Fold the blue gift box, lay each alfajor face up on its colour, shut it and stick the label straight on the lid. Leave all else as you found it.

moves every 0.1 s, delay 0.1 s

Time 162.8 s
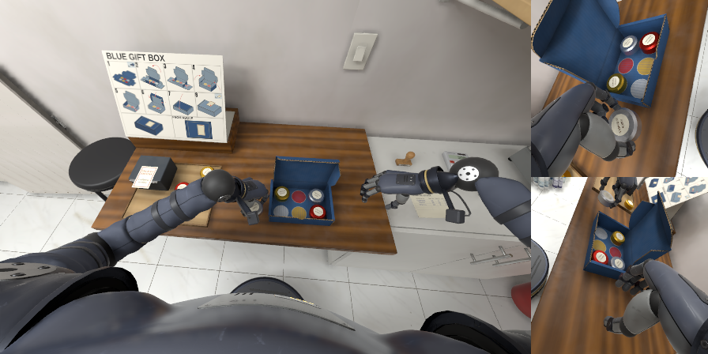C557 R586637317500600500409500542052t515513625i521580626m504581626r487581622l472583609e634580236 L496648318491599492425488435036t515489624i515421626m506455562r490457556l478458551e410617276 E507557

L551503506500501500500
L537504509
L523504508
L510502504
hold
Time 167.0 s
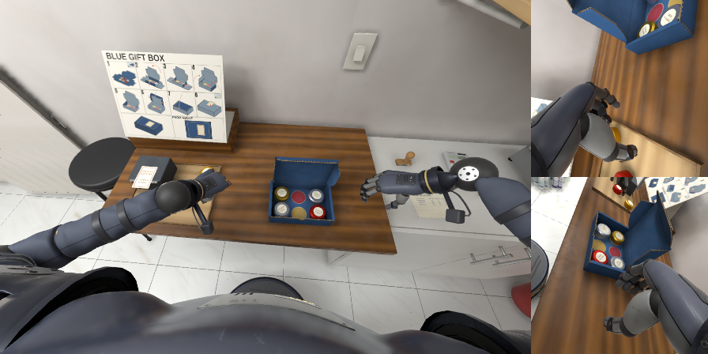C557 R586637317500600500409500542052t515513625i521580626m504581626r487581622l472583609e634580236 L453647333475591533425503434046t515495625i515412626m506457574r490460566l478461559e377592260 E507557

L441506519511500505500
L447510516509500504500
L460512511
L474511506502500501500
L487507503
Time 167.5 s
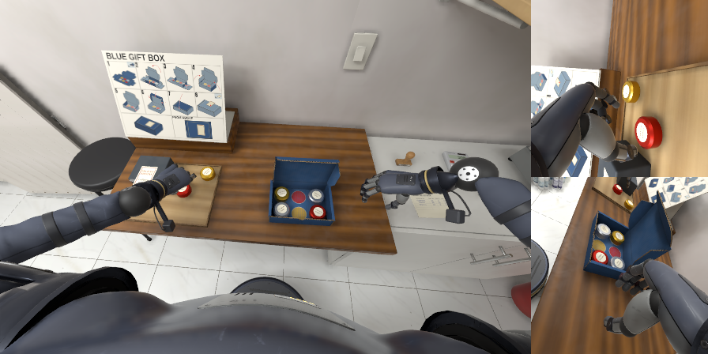C557 R586637317500600500409500542052t515513625i521580626m504581626r487581622l472583609e634580236 L427651342470583546425509435046t515495625i515412626m506457574r490460566l478461559e370579255 E507557

hold
hold
hold
hold
L501506500
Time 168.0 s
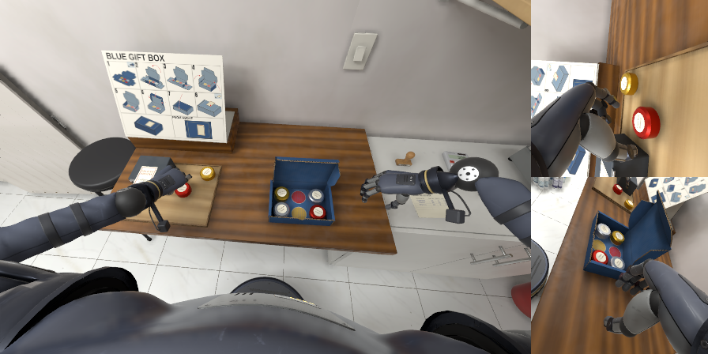C557 R586637317500600500409500542052t515513625i521580626m504581626r487581622l472583609e634580236 L424652343469583547425509435046t515495625i515412626m506457574r490460566l478461559e369579254 E507557

L501514501e505511500
L501519501501499500500e506515499
L501519500e507517497
L501516499
L500511500
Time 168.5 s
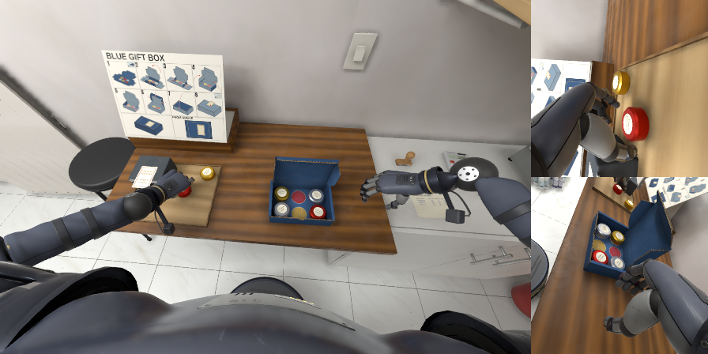C557 R586637317500600500409500542052t515513625i521580626m504581626r487581622l472583609e634580236 L424659343469582547425509434046t515495625i515412626m506457574r490460566l478461559e372585253 E507557

L500506500
hold
hold
Lt500497500i500503500
Lt500489500i500511500
Li500511500
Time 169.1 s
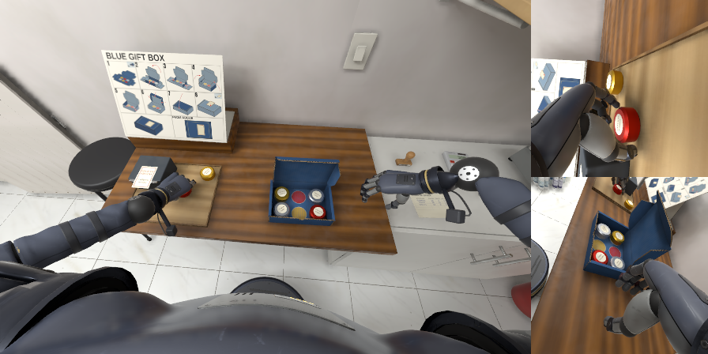C557 R586637317500600500409500542052t515513625i521580626m504581626r487581622l472583609e634580236 L424663343469582547425509434043t515493625i515414626m506457574r490460566l478461559e373587253 E507557

Lt500501500i500500499
Lt500498500i500503500m500500499
Lt501493499i501508499m500500497r500500497l501499498
Lt501489499i501512499
Lm500500497r500500497l501499497
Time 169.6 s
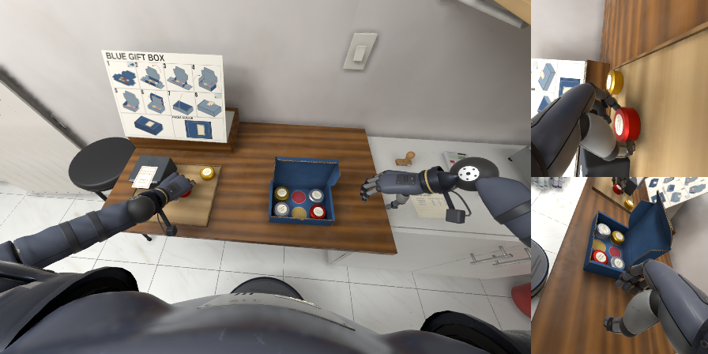C557 R586637317500600500409500542052t515513625i521580626m504581626r487581622l472583609e634580236 L424663343469582547425509434035t515488624i515420625m506457572r490460564l479460558e373587253 E507557

Lt501487499i501512499m500500497r500500497
Lm500500497r500500497l500500498
Lm500500497r500500497l500500498
L500499500m500500497r500500497l500500498
L500494500
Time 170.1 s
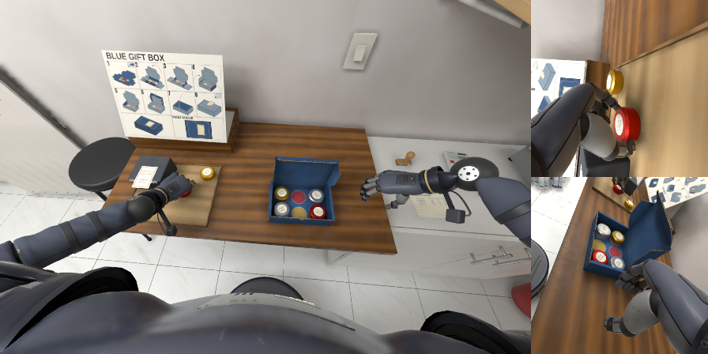C557 R586637317500600500409500542052t515513625i521580626m504581626r487581622l472583609e634580236 L424662343469582547425509434034t515488625i515420625m506456567r490460559l479460554e373587253 E507557

L501488500t500488499m500500497r500499498l500499498
L506478499
L514470497
L528471493m500499499r499499499l500499498
L541477489
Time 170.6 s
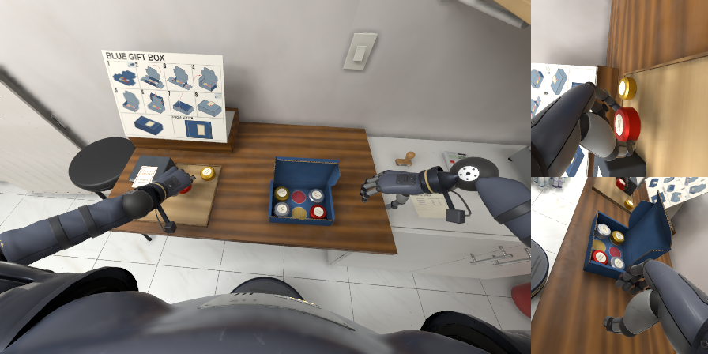C557 R586637317500600500409500542052t515513625i521580626m504581626r487581622l472583609e635580236 L429652342469582547425509434034t515488625i515420625m506456564r490459557l478459552e371582254 E507557

L552486485500501500500
L558494482500502500500m500499499r500499499
L561499481
L562501480500501500500
L562501480500501500500e546546505
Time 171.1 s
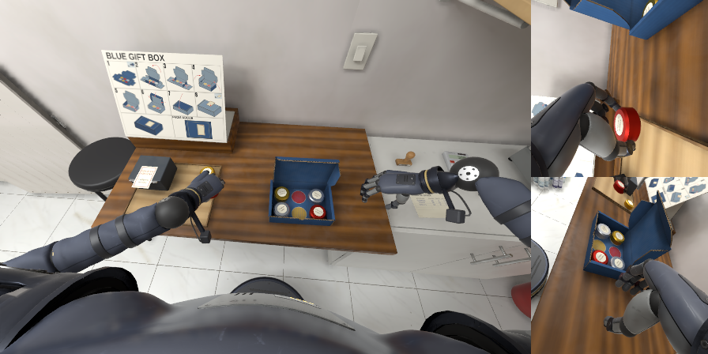C557 R586637317500600500409500542052t515513625i521580626m504581626r487581622l472583609e634580236 L458647333470582548424509436035t515488625i515420625m506455562r490458556l478458550e382600256 E507557

L562501480500502500500
L562501482
L563501484500501500500
L563500488500501500500
L564500493e561520510
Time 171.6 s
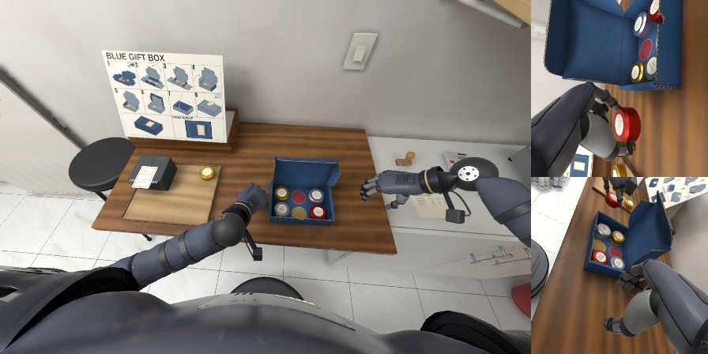C557 R586637317500600500409500542052t515513625i521580626m504581626r487581622l472583609e634580236 L492648324470582548423509437035t515488625i515420625m506455562r490458556l478458550e410623258 E507557

L563501499500501500500
L560502506
L555503515
L548503521500501499500
L534503520
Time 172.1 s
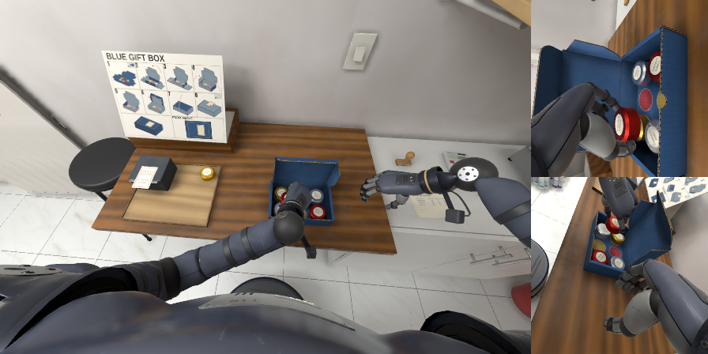C557 R586637317500600500409500542052t515513625i521580626m504581626r487581622l472583609e634580236 L524649327470582549422509438035t515488625i515420625m506455562r490458556l478458550e443630264 E507557

L521503516
L509502509
hold
hold
hold
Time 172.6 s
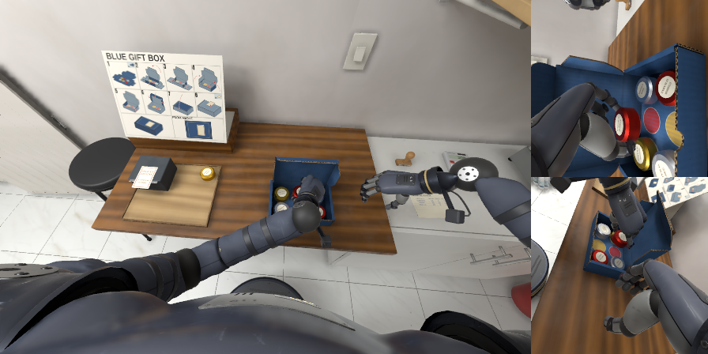C557 R586637317500600500409500542052t515513625i521580626m504581626r487581622l472583609e634580236 L533650333471582549422509438035t515488625i515420625m506455562r490458556l478458550e453628269 E507557

L500505504
L501512508499500500500
L500519511
L500523511
L500523508e499499504
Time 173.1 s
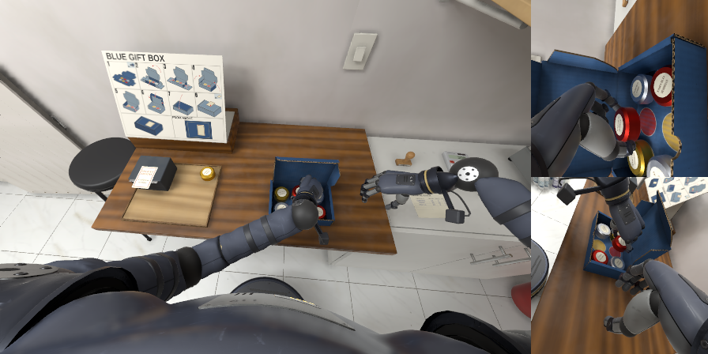C557 R586637317500600500409500542052t515513625i521580626m504581626r487581622l472583609e634580236 L533656336471583548422508438035t515488625i515420625m506455562r490458556l478458550e453628270 E507557

L500519504
L500513501
L500508500t500491499i500509499
L500503500t500497500i500503500
Lt500501500i500499500
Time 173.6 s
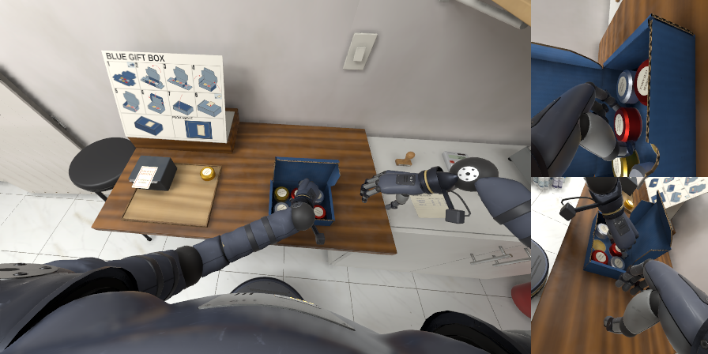C557 R586637317500600500409500542052t515513625i521580626m504581626r487581622l472583609e634580236 L533664338471583548422509438036t515488624i515420625m506455562r490458556l478458550e453628270 E507557

Lt500502500i500498500
Lt500503500i500497500
hold
Lt500501500i500498500m500501502r500501502l500501501
Lm500501506r500503503l501503503
Li500499500r500501506l500501504
Lm500500506r500501504l500500505
Lm500500506r500500503l501501505
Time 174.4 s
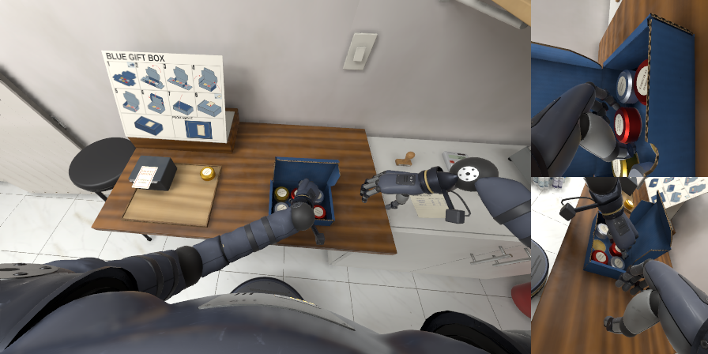C557 R586637317500600500409500542052t515513625i521580626m504581626r487581622l472583609e634580236 L533664338471583548422509438041t515492625i515416625m506456567r490460560l478460553e453628270 E507557

Lm500501505r500500502l500500503
Lr500500502l500500502
Lm500500501r500500502
L500495499r500500502
L500489498r500500502l501501501
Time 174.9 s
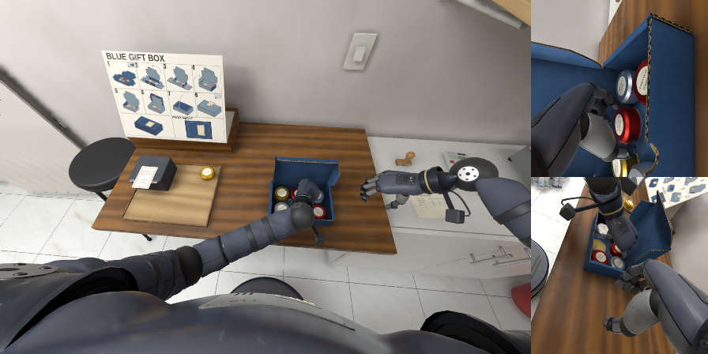C557 R586637317500600500409500542052t515513625i521580626m504581626r487581622l472583609e634580236 L533664338471583548422509438040t515492625i515416625m506457574r490460564l478460558e453628270 E507557

L497479492
L492471485t500503500i500496500
L480470475
L466475468499500500500t500503500
L451484471497500499500e454503484
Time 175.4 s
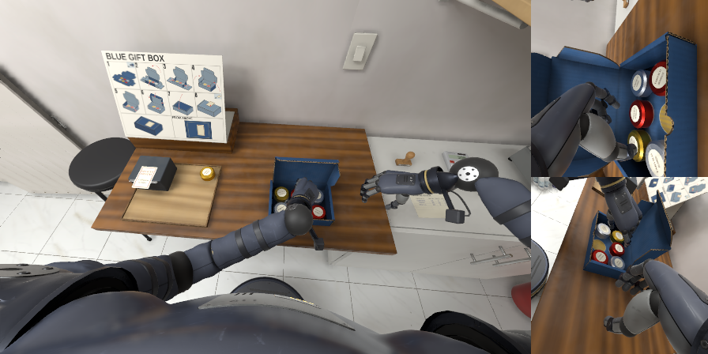C557 R586637317500600500409500542052t515513625i521580626m504581626r487581622l472583609e634580236 L525650328472583548422509439045t515494625i515412625m506456574r490460566l479461559e445629265 E507557

L439492481494500498500
L432497495490500497500
L430499506487500495500
L433499519485500494500
L437498530482500493500e440465519
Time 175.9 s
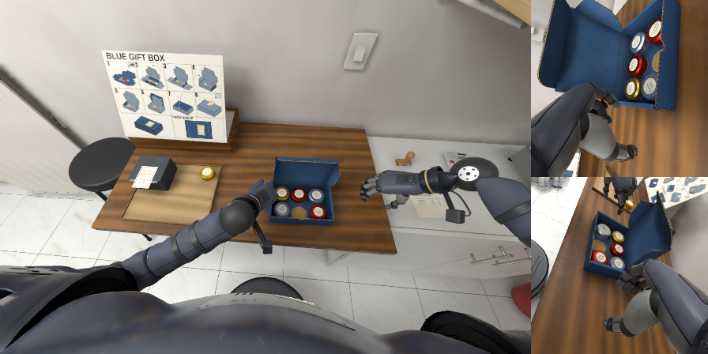C557 R586637317500600500409500542052t515513625i521580626m504581626r487581622l472583609e634580236 L494648324478591534422504438046t515495625i515412625m506456574r490460566l479461559e418625261 E507557

L442497541480500491500e450462528
L446498549479500491500e464464530
L448498552478500490500e478468531
L448498552478500490500e489474531
L449502547481500491500e499482528
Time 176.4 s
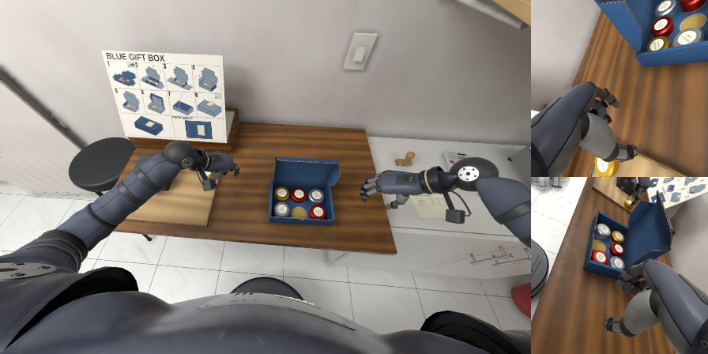C557 R586637317500600500409500542052t515513625i521580626m504581626r487581622l472583609e634580236 L461648350495600493421492439046t515495625i515412625m506456574r490460566l479461559e394605278 E507557

L452507539485500492500e506489524
L463511526491500495500e506494517
L476512515496501498500
L488508506
hold
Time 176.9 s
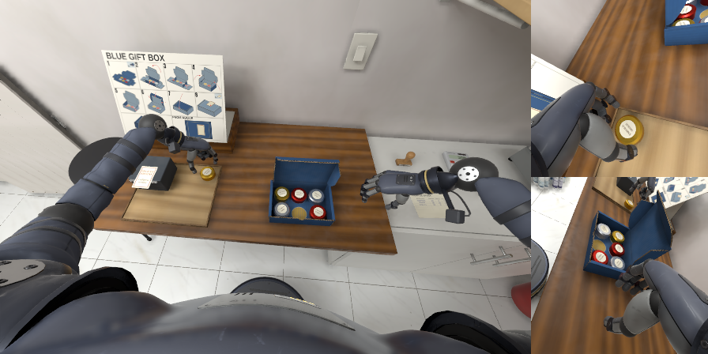C557 R586637317500600500409500542052t515513625i521580626m504581626r487581622l472583609e635580236 L444652362503597478419489442046t515495625i515412625m506456574r490460566l479461559e397601286 E507557

hold
L500507500501499500500
L500515500
L500519499
L500520500
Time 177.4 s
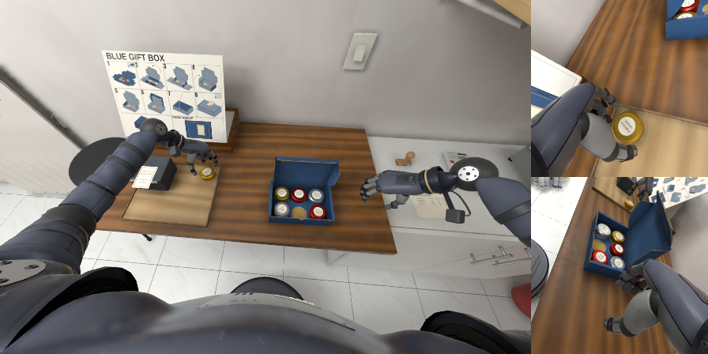C557 R586637317500600500409500542052t515513625i521580626m504581626r487581622l472583609e634580236 L444657362503598479420490441046t515495625i515412625m506456574r490460566l479461559e398603286 E507557

L500517500
L500511500
L500506499
L500502499
hold
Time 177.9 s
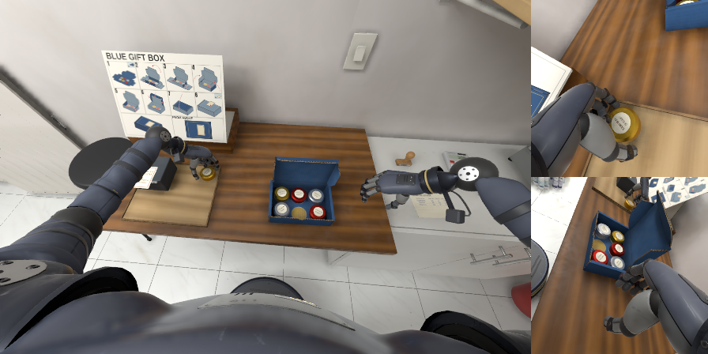C557 R586637317500600500409500542052t515513625i521580626m504581626r487581622l472583609e634580236 L444663362503598479420490441046t515495625i515412625m506456574r490460566l479461559e400604285 E507557

Lt500497500i500504500
Lt500489500i500512500
Lt500489500
Lt500496500i500501500
Li500503500
Lt501494499i501508499m500500497r500500497l500500498
Lt501491499i501512499
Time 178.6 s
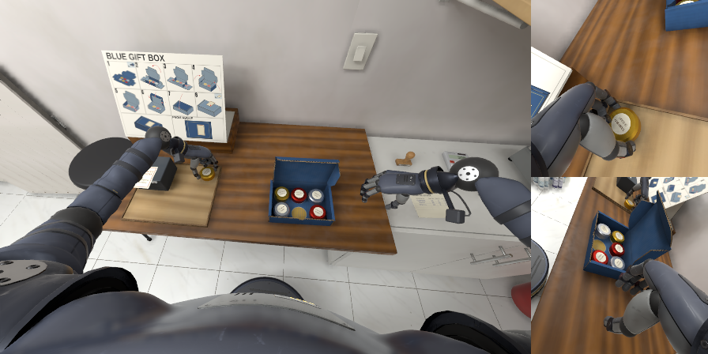C557 R586637317500600500409500542052t515513625i521580626m504581626r487581622l472583609e634580236 L444662362503598479420490441036t515489625i515419626m506456574r490460566l479461559e400604285 E507557

Lm500500497r500500497l501500497
Lt500487499i501513499m500500497r500500497
Lm500500497r500500497l501499498
Lm500500497r500500497l500500498
L500499500m500500497r500500497l500500498
